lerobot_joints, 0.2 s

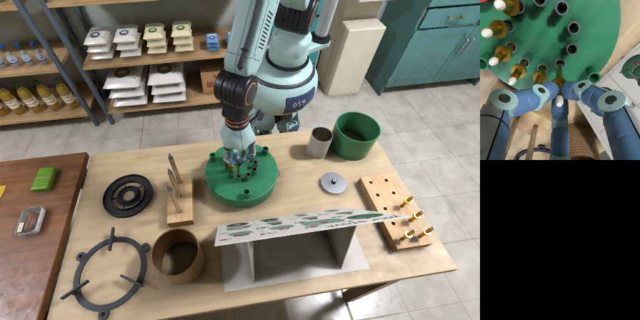R joints 55 32 110 6 35 -45, 262 -388 178, 0 0 -100, 97 -26 0, 4, tips 0 -10 146, 8 5 146, -8 5 146. Torso joints 317. Base. Camera 654 -610 766, -52 30 -80, 52 86 -1
{"j1.pos": 55.4, "j2.pos": 32.2, "j3.pos": 110.4, "j4.pos": 6.3, "j5.pos": 35.2, "j6.pos": -45.5, "grip.pos": 3, "thumb_x.pos": 0.0, "thumb_y.pos": -10.5, "thumb_z.pos": 146.0, "index_x.pos": 8.1, "index_y.pos": 4.7, "index_z.pos": 146.4, "middle_x.pos": -8.4, "middle_y.pos": 4.8, "middle_z.pos": 146.1, "t1.pos": 317.0, "forward.pos": 0.0, "left.pos": 0.0, "turn_left.pos": 0.0}

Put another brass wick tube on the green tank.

{"j1.pos": 55.5, "j2.pos": 32.9, "j3.pos": 109.9, "j4.pos": 6.9, "j5.pos": 35.6, "j6.pos": -46.1, "grip.pos": 3, "thumb_x.pos": 0.0, "thumb_y.pos": 4.7, "thumb_z.pos": 137.1, "index_x.pos": -11.4, "index_y.pos": -6.6, "index_z.pos": 132.4, "middle_x.pos": 10.6, "middle_y.pos": -6.3, "middle_z.pos": 133.1, "t1.pos": 317.0, "forward.pos": -0.3, "left.pos": -0.1, "turn_left.pos": 0.0}
